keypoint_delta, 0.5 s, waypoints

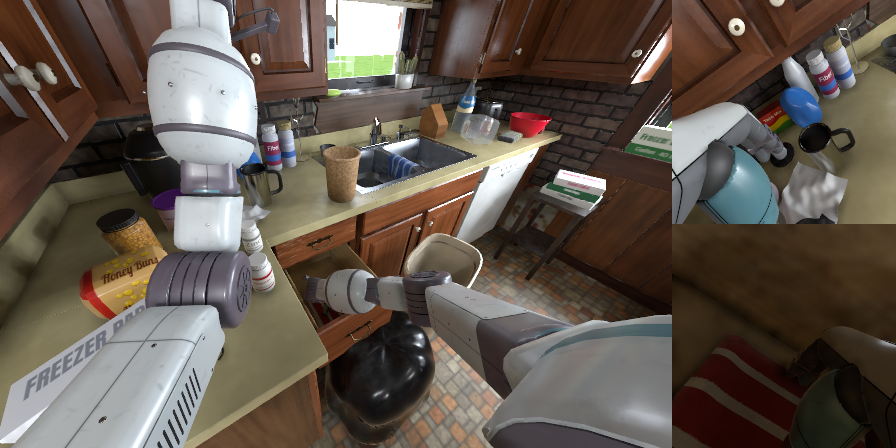R 12 961 604, 0 100 0, 87 0 49, 119, tips 21 -14 152, 30 130 154, 6 130 154. L -235 156 581, 0 100 0, 52 0 -86, 119, tips 21 13 152, 30 -130 154, 6 -130 154. Camera 1429, 0 62 78, 100 0 0

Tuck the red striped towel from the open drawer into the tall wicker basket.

R500502500499501500499501500t500500500i500500500m500500500 L500500500
